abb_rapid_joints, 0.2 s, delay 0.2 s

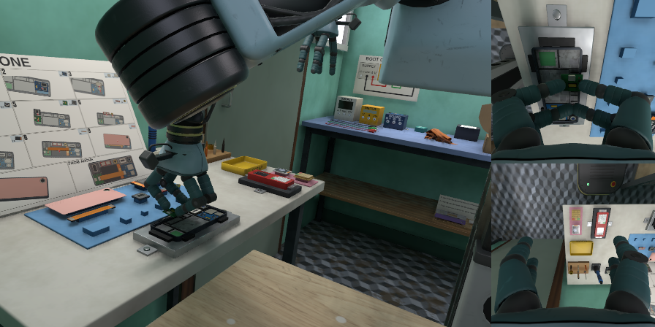R joints -9 126 16 130 122 -72 -47, 355 -270 1122, 0 0 -100, 0 100 0, 112, tips 19 -66 131, 19 66 131, -19 66 131, -19 -66 131. L joints 37 51 -66 112 -126 84 56, 388 195 850, 1 0 -100, 100 0 1, 15, tips 19 14 109, 19 -17 110, -19 -6 108, -19 6 108. Torso joints 775. Base. Camera -9 659 1119, 49 -83 -26, -84 -53 11
T_ROB_R: MoveAbsJ [-8.6,126.0,16.4,130.2,121.6,-71.7,-47.0], vmax, fine, tool0;
T_ROB_R: g_MoveTo 111.7;
T_ROB_R: Set_thumb [18.6,-65.8,131.2];
T_ROB_R: Set_index [18.6,65.7,131.2];
T_ROB_R: Set_middle [-18.6,65.7,131.2];
T_ROB_R: Set_ring [-18.6,-65.7,131.2];
T_ROB_L: MoveAbsJ [37.5,51.0,-65.7,112.4,-126.3,83.8,56.3], vmax, fine, tool0;
T_ROB_L: g_MoveTo 15.1;
T_ROB_L: Set_thumb [18.6,14.2,109.0];
T_ROB_L: Set_index [18.6,-17.1,109.9];
T_ROB_L: Set_middle [-18.6,-6.4,107.7];
T_ROB_L: Set_ring [-18.6,5.9,107.8];
Set_torso [774.8];
Set_base [0.0,0.0,0.0];

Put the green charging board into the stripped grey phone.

T_ROB_R: MoveAbsJ [-8.8,126.1,16.4,130.1,121.6,-71.7,-47.0], vmax, fine, tool0;
T_ROB_L: MoveAbsJ [33.0,58.6,-65.9,118.6,-126.9,80.1,56.9], vmax, fine, tool0;
T_ROB_L: g_MoveTo 0.4;
T_ROB_L: Set_thumb [18.6,10.6,107.1];
T_ROB_L: Set_index [18.6,-11.1,106.5];
T_ROB_L: Set_middle [-18.6,-4.0,106.5];
T_ROB_L: Set_ring [-18.6,3.5,106.6];
Set_base [-0.1,0.0,0.0];
